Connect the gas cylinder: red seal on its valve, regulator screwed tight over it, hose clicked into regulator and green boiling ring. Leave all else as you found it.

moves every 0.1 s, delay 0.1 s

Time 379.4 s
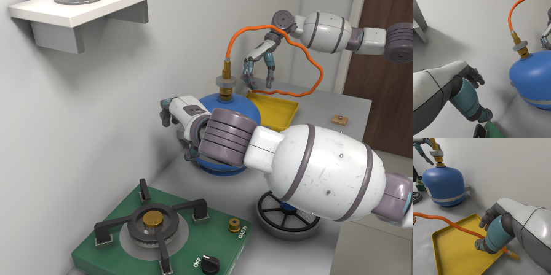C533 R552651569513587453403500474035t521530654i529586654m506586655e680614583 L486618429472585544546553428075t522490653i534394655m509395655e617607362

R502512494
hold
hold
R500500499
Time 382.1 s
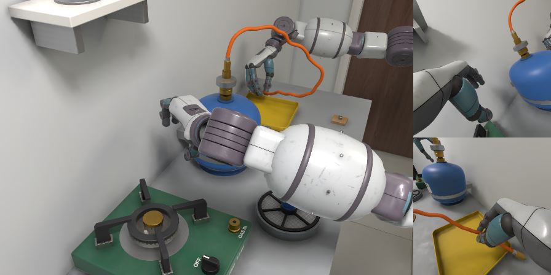C533 R552654567512587453403500474004t521544654i530569655m506569656e681616582 L486618429472585544546552428075t522490653i534394655m509395655e617607362

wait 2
Lt500502500i499496500m500506498
Lt500510501i495488501m498523487
Lt500518500i493485500m498545464
Lt500520498i492482498m500542447
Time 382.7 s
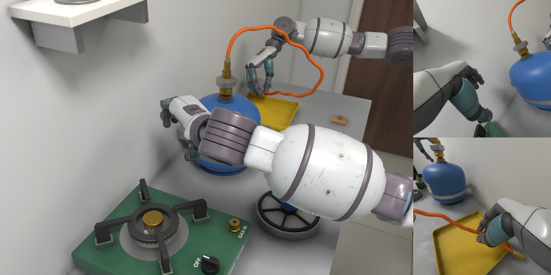C533 R552654567512587453403500474004t521544654i530569655m506569656e681616582 L486618429472585544546552428077t521496654i531386656m508411646e617607362

Lt500514498i492488497m501525454
Li495493498m501507475
Lm501501491
hold
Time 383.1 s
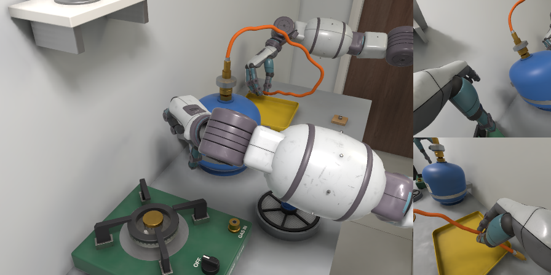C533 R552654567512587453403500474004t521544654i530569655m506569656e681616582 L486618429472585544546553428083t521513652i522372653m508445596e617607362

hold
hold
hold
R504480499497501500500 L507500498498502504500t500491501i500503501
R507459499495502500500 L515500497495504508500t500488502i500507502
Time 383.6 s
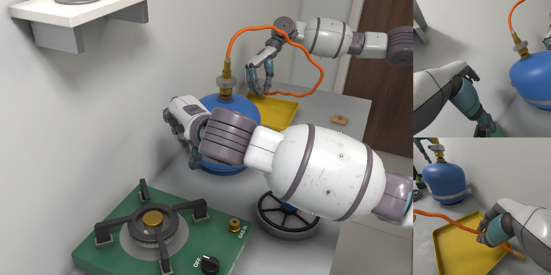C533 R552654567513587453403500474004t521544654i530569655m506569656e681616582 L486618429472585544545553428085t521513652i522371653m509445593e617607362

R509445499494503500500 L519500495494504510500t500486501i500510502
R510446497493503500500 L518499496494503509500t500488500i500510501
R512451494491503500500 L516501496495503508500t500489500i500510500
R513455491490503500500 L515502497494504508500t500490500i500510500
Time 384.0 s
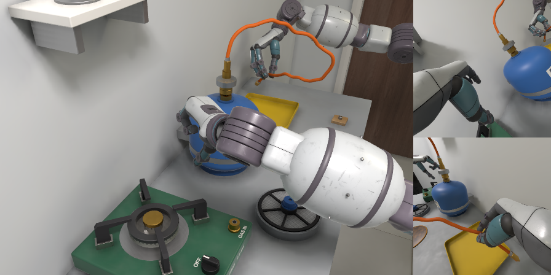C533 R557631566510582443402497479004t521544654i530569655m506569656e685614587 L494618427462584538534551421059t522495653i522385655m509445593e624610355

R517460482487504500500 L516502496494504508500t500491496i499510499
R520462475484506500500 L517500495494504509500t501490489i499510496
R524466471482507500500 L518501495495504509500t502490484i500510491
R525466470481507500500 L518501496494504509500i502509486
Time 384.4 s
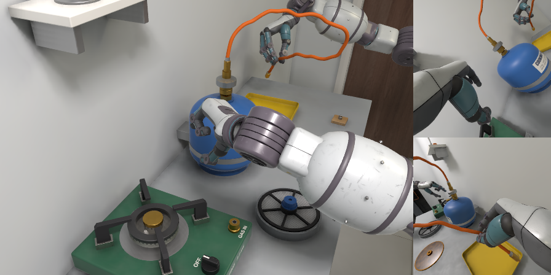C533 R564615556504569428401493488004t521545654i530569655m506569656e693620587 L500618425454582534523548415038t523481643i521399651m509445593e630613349

R524468469481506500500e527521493 L517501496494504509500t501494490i503509484e514501483
R523469468481506500500e525521490 L516501496494504509500t501493495i503509490
R520473465482506499500 L516502496494504508500t500492497i502509495
R517477461483506500500 L517501496494504508500t500497499i501503499
